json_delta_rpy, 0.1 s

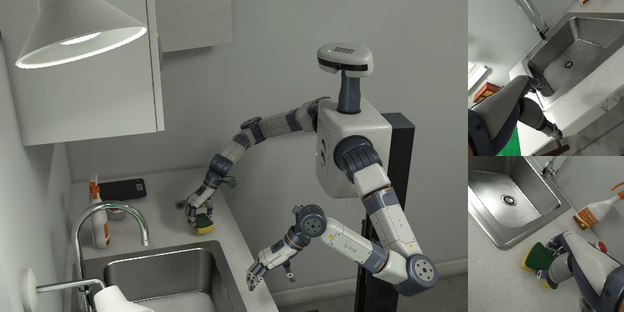R 547 -91 40, 0 0 -100, 88 48 0, 38, tips 16 20 125, 21 74 125, 4 73 125, -13 70 122, -28 70 109. L 365 402 138, 0 0 -100, -100 0 0, 96, tips 15 12 123, 21 -106 124, 4 -106 125, -13 -107 122, -28 -104 102. Base. Camera 567 1603 1077, -8 -91 -42, -100 9 -2

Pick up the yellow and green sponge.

{"right": {"position": {"x": 1.6, "y": -18.2, "z": 1.3}, "rotation": {"roll": 0.4, "pitch": 0.2, "yaw": -1.3}, "grip": 0.27, "thumb": {"thumb_x": -0.2, "thumb_y": -1.3, "thumb_z": -0.1}}}
